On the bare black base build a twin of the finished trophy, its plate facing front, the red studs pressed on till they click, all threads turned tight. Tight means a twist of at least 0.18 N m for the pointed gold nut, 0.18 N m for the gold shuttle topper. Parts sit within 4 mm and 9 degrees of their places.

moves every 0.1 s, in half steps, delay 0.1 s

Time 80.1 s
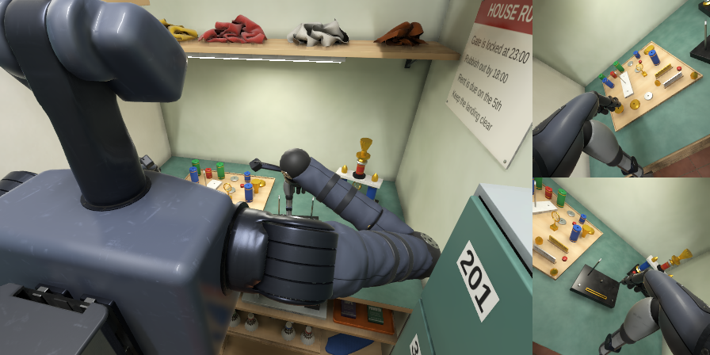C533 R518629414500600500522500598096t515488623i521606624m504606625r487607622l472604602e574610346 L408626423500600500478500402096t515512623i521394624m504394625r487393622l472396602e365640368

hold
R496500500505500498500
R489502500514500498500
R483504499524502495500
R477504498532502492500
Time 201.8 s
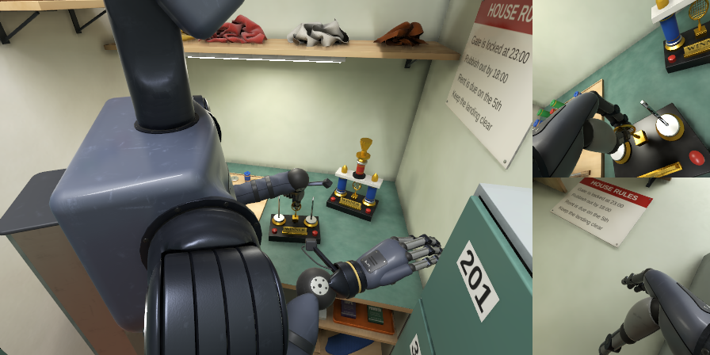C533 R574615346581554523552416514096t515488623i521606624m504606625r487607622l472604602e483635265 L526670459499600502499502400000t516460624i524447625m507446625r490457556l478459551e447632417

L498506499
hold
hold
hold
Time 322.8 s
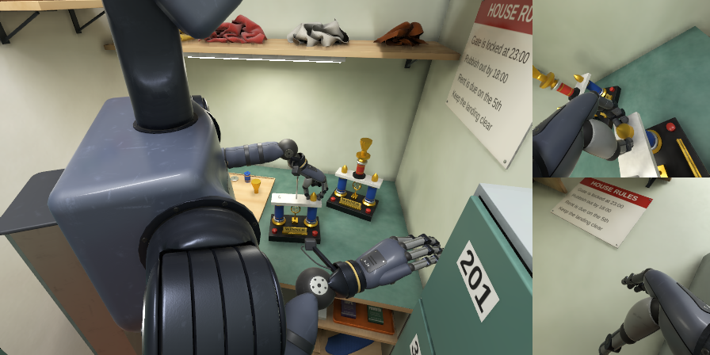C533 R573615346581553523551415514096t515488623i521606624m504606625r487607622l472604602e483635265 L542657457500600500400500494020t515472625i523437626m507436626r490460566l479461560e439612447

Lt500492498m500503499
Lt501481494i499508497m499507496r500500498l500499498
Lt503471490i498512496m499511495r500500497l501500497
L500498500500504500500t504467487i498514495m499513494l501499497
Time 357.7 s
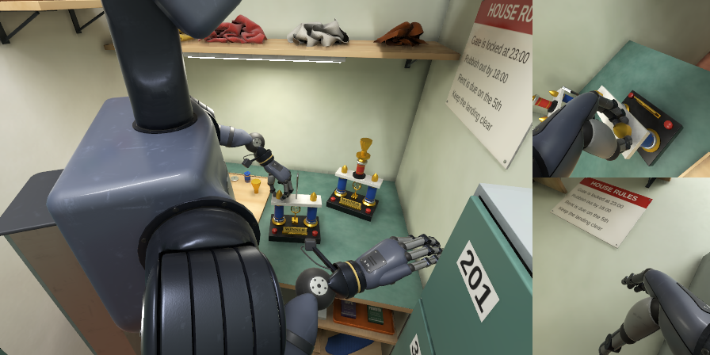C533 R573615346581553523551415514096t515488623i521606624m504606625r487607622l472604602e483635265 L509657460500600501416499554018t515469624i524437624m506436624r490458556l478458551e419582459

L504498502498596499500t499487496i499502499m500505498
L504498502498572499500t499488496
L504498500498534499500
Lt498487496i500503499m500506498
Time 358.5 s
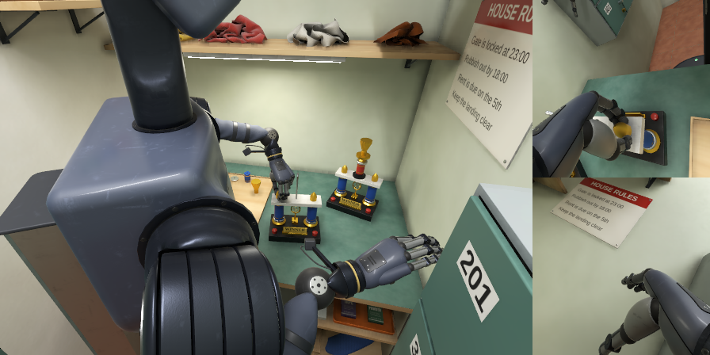C533 R573615346581553523551415514096t515488623i521606624m504606625r487607622l472604602e483635265 L509657460500600500452500588018t515469624i523437624m506436625r490457556l478458551e430585462

L503498497500466500500t500502500i500498500m500499500e472500490
L503500499500432500500e442510472
L501500498500410500500m500499500
L498498499500404500500i500502500e431510458
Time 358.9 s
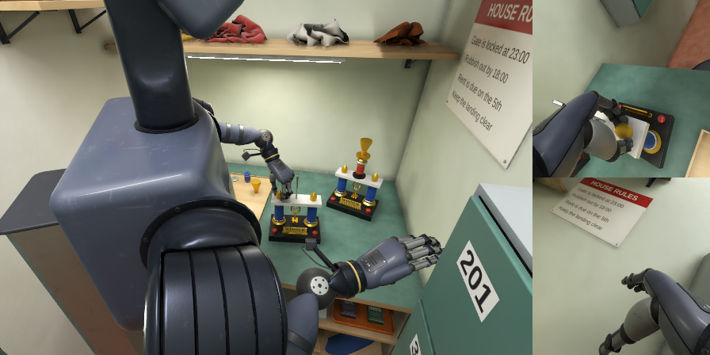C533 R574615346581554523552416514096t515488623i521606624m504606625r487607622l472604602e483635265 L510658460499600500419500559022t515473624i523435624m506435625r490457556l478458551e420585458

L499498497501404498500t501498500e435550434
L501500498502406501500e447578417
L502500501502408501500t501498499e468586414
L504500502503406499500
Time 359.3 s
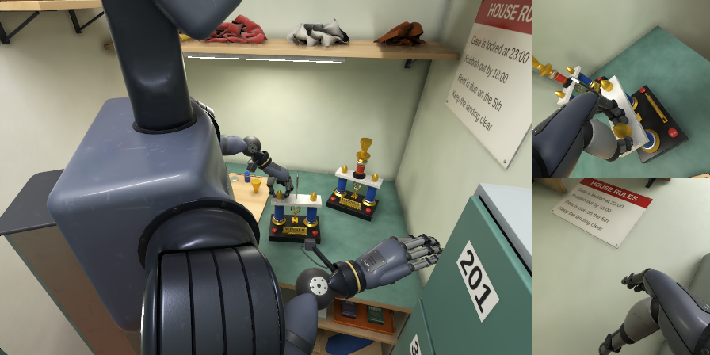C533 R573615346581553523551415514096t515488623i521606624m504606625r487607622l472604602e483635265 L509657460499600499400499493021t516471624i523436624m506434625r490457556l478458551e409599442

L502500501503400499500
L502498501500394500500t500499500i500502499
L502498501500390500500
L503500499502388501500
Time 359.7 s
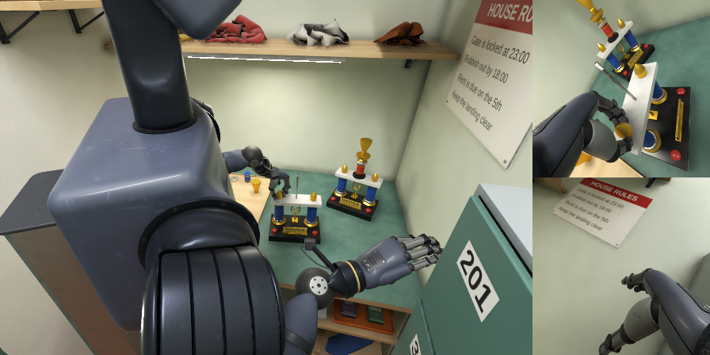C533 R573615346581553523551415514096t515488623i521606624m504606625r487607622l472604602e483635265 L509657460501600499434500425021t515472624i524436624m506434625r490457556l478458551e416622419

L503500499501388503500i499502499
L503500499499388502500t501498500e625558435
L503502499499390502500e619534474
L501500498500410504500t502497500i500502500e593516498
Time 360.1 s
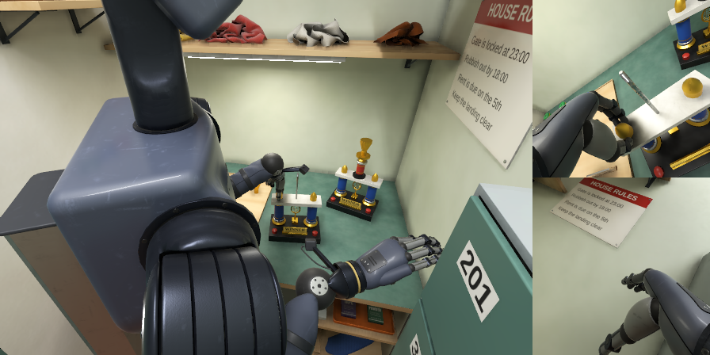C533 R574615346581553523552416514096t515488623i521606624m504606625r487607622l472604602e483635265 L510657460502600500511500401021t515472624i523437624m506434625r490457556l478458551e441635405

L501500498500454504500
L501500498499488502500t501497499
hold
L498500499500500500500
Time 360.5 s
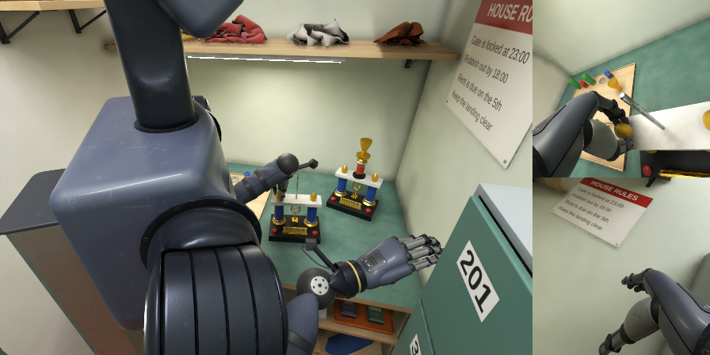C533 R573615346581553523551415514096t515488623i521606624m504606625r487607622l472604602e482635265 L510657460500600500531500405020t516471624i524437624m506434625r490457556l478458551e447635405

hold
L500500500500502500500t499497500i500499501r500503510l501503508
L498500499500508500500t500487497i499503500m500505499r500502508l501503507
L498500499500522500500t502477492i498509497m500510496r500500503l500501503
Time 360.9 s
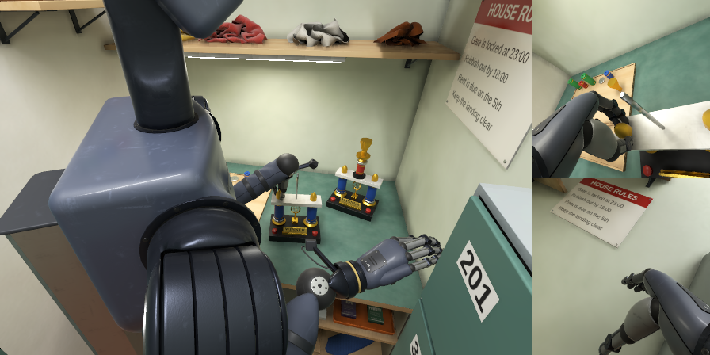C533 R574615346581554523552416514096t515488623i521606624m504606625r487607622l472604602e482635265 L510657460500600500529500404019t516470624i524436625m506435625r490460563l479461557e446635405

L499500502500538500500i498510496r500500497l500500498
L499500502500560500500t501478492i499511496m499511496r500500497e429480532
L499500502500584500500t500480493i499510497m499509497r500500497l501499498
L499500502500598500500t500481493r500499497l501499498
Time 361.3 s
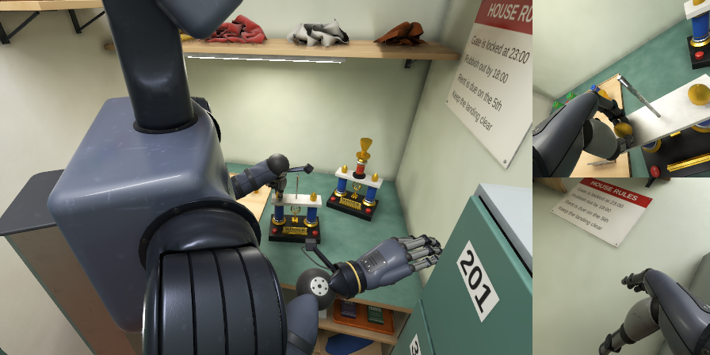C533 R574615346581553523552415514096t515488623i521606624m504606625r487607622l472604602e483635265 L510657460499600500486500401016t517468624i524438624m505436624r490459560l479460555e432631411

L499500502500602500500t499482494i499508498m500507498l501499498e391428572
L499500502498604499500t499484495i499507498r500499497l500500498
L499500502499604497500t498485495m501506498l500500498
L499500502499602497500t498487496i499506498l500499498
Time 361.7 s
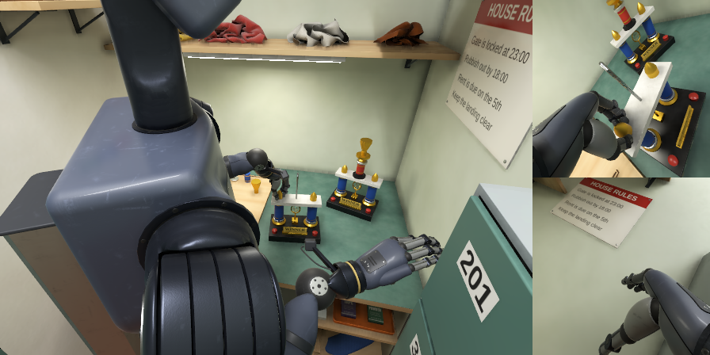C533 R573615346581553523551415514096t515488623i521606624m504606625r487607622l472604602e483635265 L509657460499600500421499438017t517469624i524437624m506436625r490458557l479460552e412613429

L501500503498596499500t498488496m501505498r499499499l500499499
L502500501498592499500t498489497i499505499
L500500500499584497500
L500500500498578499500e536414571
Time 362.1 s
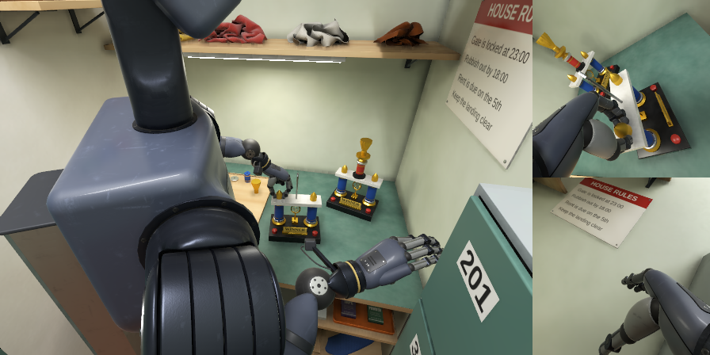C533 R573615346581553523551415514096t515488623i521606624m504606625r487607622l472604602e483635265 L509657460500600500400500502017t516469624i524438625m506436625r490457556l478459551e410586452

L502500501500578500500i499504499m500505499
L502500501500582500500t499489497
L502500501498586499500t499489497i499503499m500504499
L502500501498590499500t499490497
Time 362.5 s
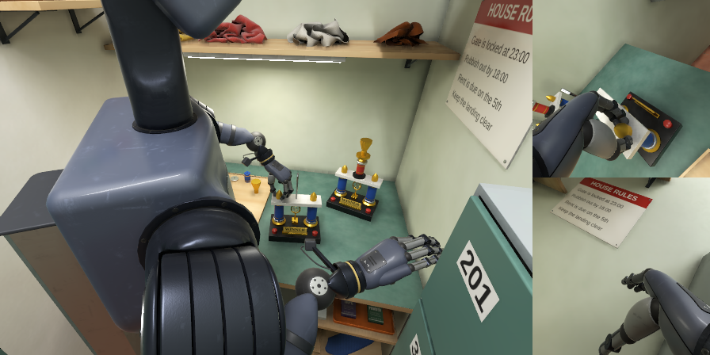C533 R573615346581553523551415514096t515488623i521606624m504606625r487607622l472604602e483635265 L509657460499600500419499559018t516470624i523438625m507436625r490457556l478459551e421580460

L502500501498590499500t499491498i500502500m500503499e562536512
L502500501500562500500i500502499
L503500499500526500500t499492498
hold
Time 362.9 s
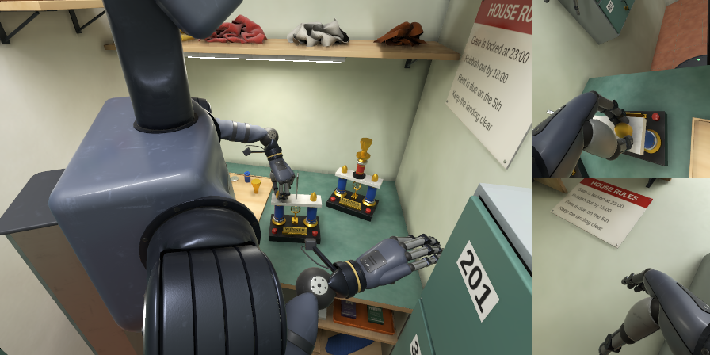C533 R574615346581554523552416514096t515488623i521606624m504606625r487607622l472604602e483635265 L509657460500600500453500588018t517470624i524437625m507436625r490457556l478459551e430585462

Lt498492498
Lt498493498
L503500499500496500500t499497500i500501500m500501500
L503500499500488500500t500501500i500499500m500499500
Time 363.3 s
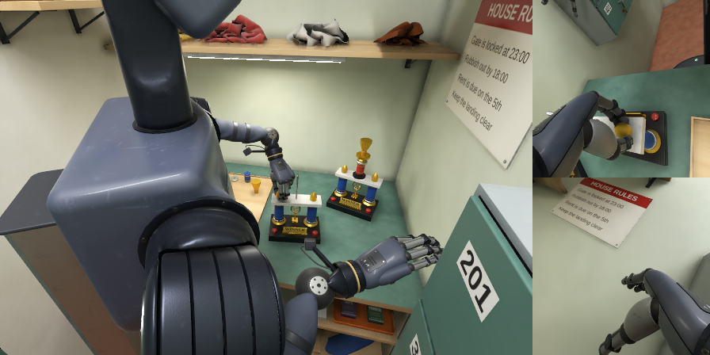C533 R573615346581553523551415514096t515488623i521606624m504606625r487607622l472604602e483635265 L509657460500600500452500588019t517470625i524437625m507436625r490457556l478459551e430585462

L503500499500458500500t500502500i500498500m500498500e463506484
L501500498500424500500i500498500m500498500e436512467
L498500499500408500500
L498500499500404500500i500501500e433516455
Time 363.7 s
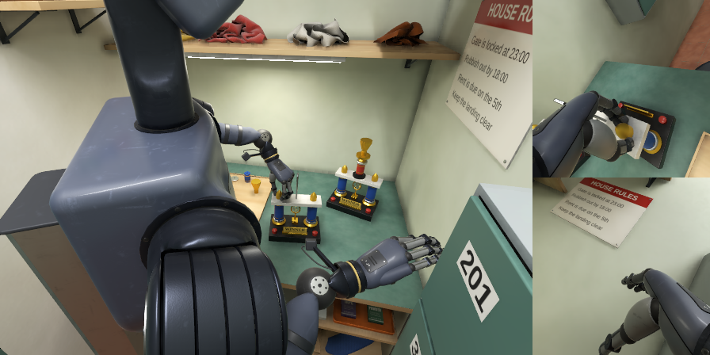C533 R574615346581553523551415514096t515488623i521606624m504606625r487607622l472604602e483635265 L510657460500600500417500556024t516473625i524435625m507433625r490457556l478459551e419586457

L499500497500404500500i500501500e438560428
L501500498502406501500t500501500i500499500r500501502l500501501e451582413
L502498501502406501500t499501500r501503503l500501504
L502498501503402499500r500502506l500501503e495600397
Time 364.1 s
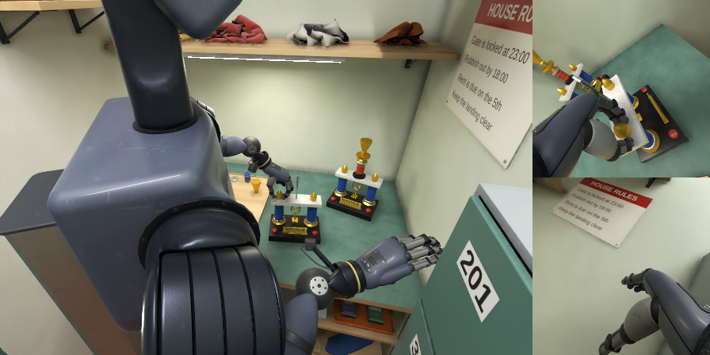C533 R573615346581553523551415514096t515488623i521606624m504606625r487607622l472604602e482635265 L509657460500600499401499489024t516473625i524435625m507433625r490459558l478460553e409600441

L502500501503396499500i500499501
L502500501502392501500t499500500i500499501r500501503l501502503
L503498499502388501500r500500502
L504498500502388501500r500500502l501501503
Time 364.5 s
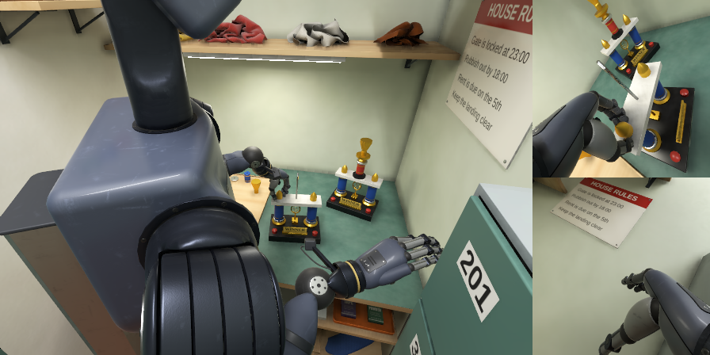C533 R573615346581553523551415514096t515488623i521606624m504606625r487607622l472604602e482635265 L509657460501600499438500421025t515473625i524433626m507433625r490461563l479462557e418624416

L504498500501388503500r500500502
L503500499499388502500r500500502e620546457
L503500497499390502500l500500501e610526494
L503500499501422503500r500499501
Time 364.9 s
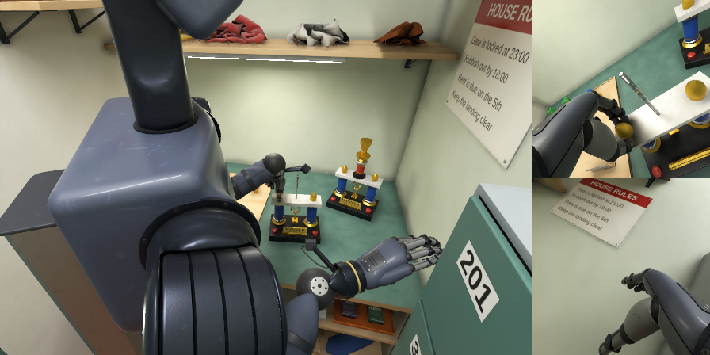C533 R574615346581554523552416514096t515488623i521606624m504606625r487607622l472604602e482635265 L509657460501600499516499401025t515473625i524433626m507433625r490460565l479462558e442635405

L503498499501466503500l500499501
L501498498501492503500
hold
Lt500498500i500503500m500502500
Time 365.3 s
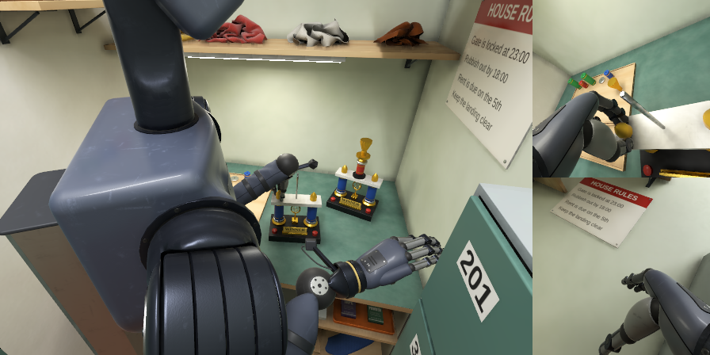C533 R573615346581553523551415514096t515488623i521606624m504606625r487607622l472604602e483635265 L510657460500600500531500405025t515473625i524433626m507433625r490460566l479461559e447636404

L502500501500504500500t500495499i499503499
L501500503500510500500t500499500i500502500m500501500
L499500502500526500500t500495499i500503499m500502499
L498500499500544500500t501489497i499505499m500505498r500500497l500500498e445486521
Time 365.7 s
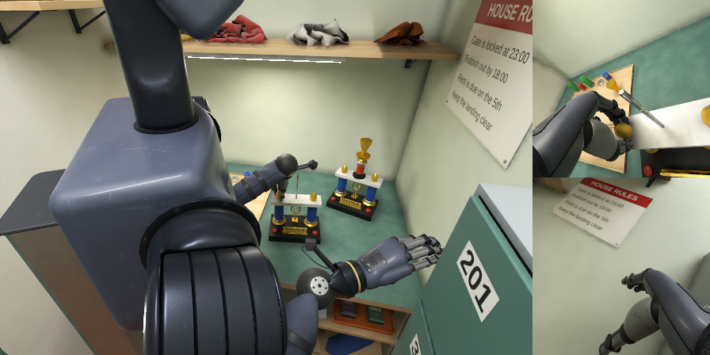C533 R574615346581554523552416514096t515488623i521606624m504606625r487607622l472604602e483635265 L510657460500600500522500402021t515472624i524436625m507435625r490460566l479461559e444635405

L497500501500566500500l501500497
L497500501500588500500t500489497i499505499r500500497
L497498501500600500500t500488496i499506498m499505498r500500497l501499498e386440563
L499500502498604499500t499487496r500500497l500500498
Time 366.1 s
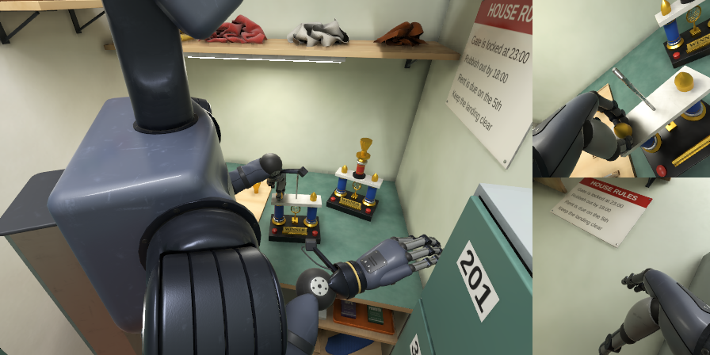C533 R574615346581553523552415514096t515488623i521606624m504606625r487607622l472604602e482635265 L510657460499600500462500407018t516470624i523437625m506436625r490460562l479460556e424627415

L499500502498604499500t499487496i499507498r500500497l500500498
L499498502499604497500t499486496r500500497l500500498
L499498502499600497500l500499498
L499498502499594497500r500499497l500499498
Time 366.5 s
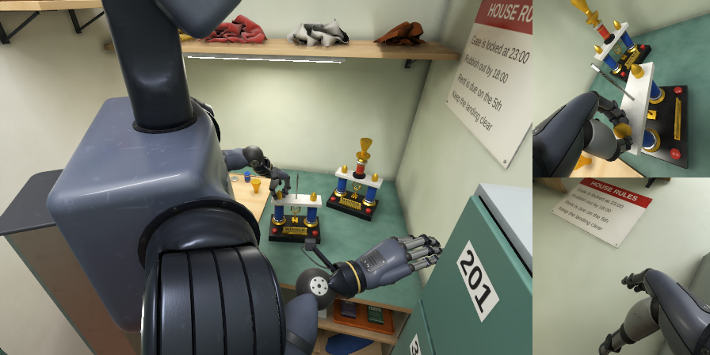C533 R573615346581553523551415514096t515488623i521606624m504606625r487607622l472604602e482635265 L509657459499600500409499459018t516470624i523438625m506436624r490460559l479460553e409605436

L499498502500588500500
L501498503500582500500t499488497i500506499l500499498
L501500503498578499500t499489497r500499499e540424568
L501500503498578499500t499490497i499505498m500504499
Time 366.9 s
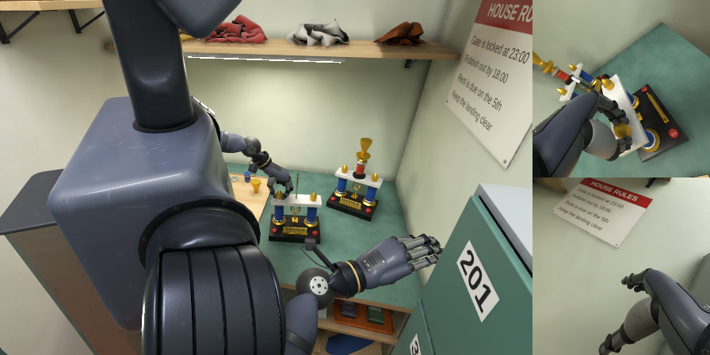C533 R573615346581553523551415514096t515488623i521606624m504606625r487607622l472604602e482635265 L509657460499600500402499520018t515470624i524438625m506436624r490459556l478459551e413582455

L501498503499584497500t499491497i499503498m500503499r499498499e542516519
L501498503499590497500t499492498i499503499
L504498502498596499500t499491498
L504498502500586500500t499488497i499505499m500504499
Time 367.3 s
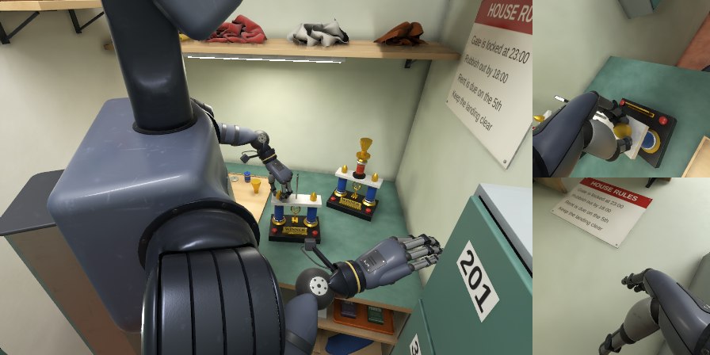C533 R573615346581553523551415514096t515488623i521606624m504606625r487607622l472604602e483635265 L509658460500600500435500576018t515470624i523438625m506436624r490457556l478458551e425585460

L504496502500548500500
Lt499489497
L503498499t498490498i499504499m500503499
Lt498492498
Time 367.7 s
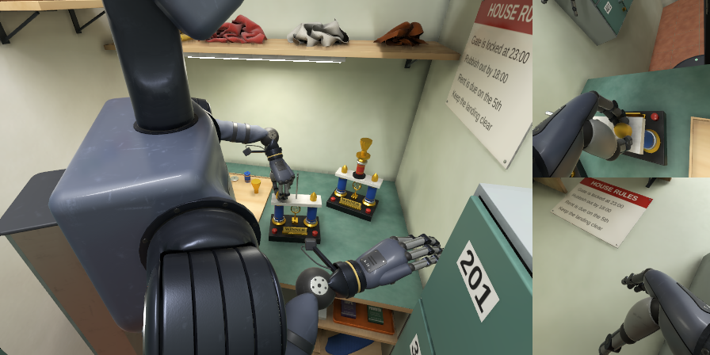C533 R573615346581553523551415514096t515488623i521606624m504606625r487607622l472604602e483635265 L509657460500600500452500588018t515470624i523437625m506436625r490457556l478458551e429586462

Lt499495498i500502499m500502499
L504498500500494500500t500499500i500501500m500501500
L503498499500474500500t500501500i500499500m500499500
L503500499500440500500t500502500i500497500m500497500e450508475
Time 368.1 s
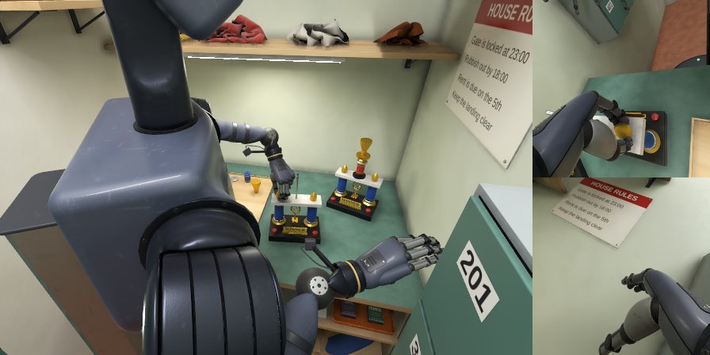C533 R574615346581553523552416514096t515488623i521606624m504606625r487607622l472604602e483635265 L510657460500600500445500584021t516472625i524437625m506436625r490457556l478458551e428585461

L501500498500412500500e429520457
L498500499500402500500m500499500
L498498499501402498500e435528445
L501500498501404498500e447578413
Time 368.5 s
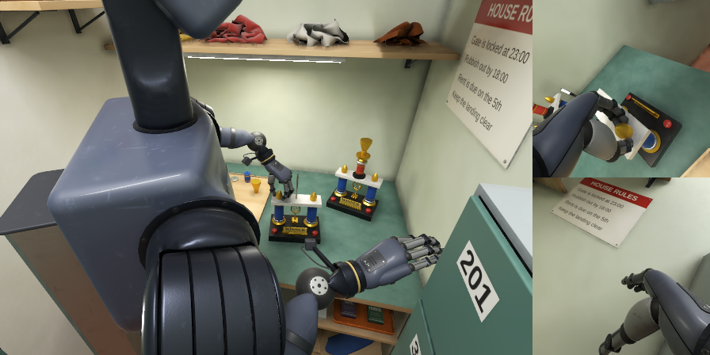C533 R573615346581553523551415514096t515488623i521606624m504606625r487607622l472604602e482635265 L509657460500600500405500530024t516473624i524434625m506434625r490457556l478458551e413590452

L501500498500404500500i500499500e465600397
L503500499502400501500r500502504l500501504
L502500501502392501500m500499500r500501504l500501503e519614384
L502500501502388501500r500501503
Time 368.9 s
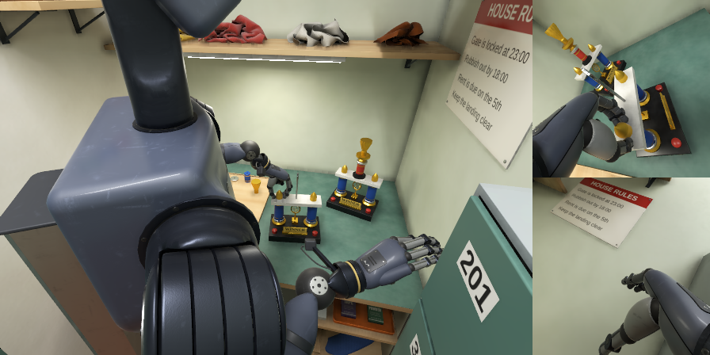C533 R573615346581553523552416514096t515488623i521606624m504606625r487607622l472604602e482635265 L509657460500600499410500457024t516473624i524433625m506434625r490458559l478459554e410612429

L503498499502388501500r500500502l500500502
L504498500502388501500r500500502l501502503
L503500497501388503500r500500502l501502503
L504502495499388502500r500500502l501501504e616548455
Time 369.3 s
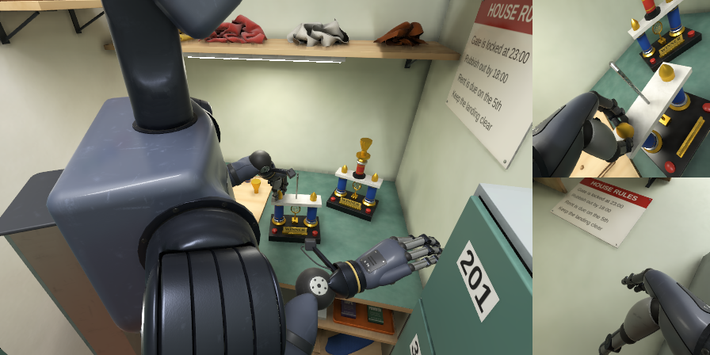C533 R573615346581553523552415514096t515488623i521606624m504606625r487607622l472604602e482635265 L509657460501600500472500404025t515473624i524433625m506433625r490459562l478461556e430632406

L503500497499388502500r500500502l501500502e612528489
L502498501501414503500r500500502l500500502
L503498497501458503500r500500502
hold
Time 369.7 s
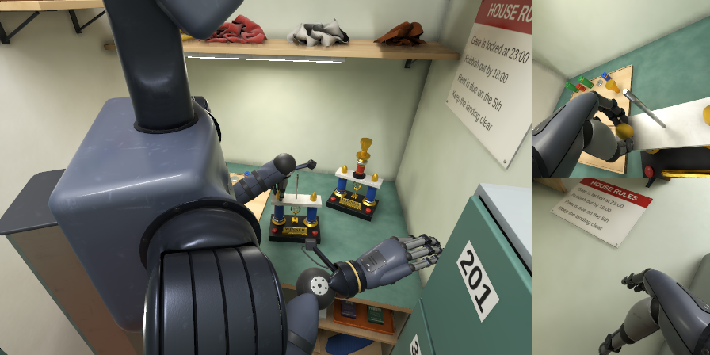C533 R574615346581554523552416514096t515488623i521606624m504606625r487607622l472604602e482635265 L510657460501600500531500405025t515473624i524433625m506433625r490459564l478461559e448636403

Lr500501501
L500500500r500501501
L502500501500502500500t500499500
L502500501500508500500t500491498i500503499m500503499l501499499
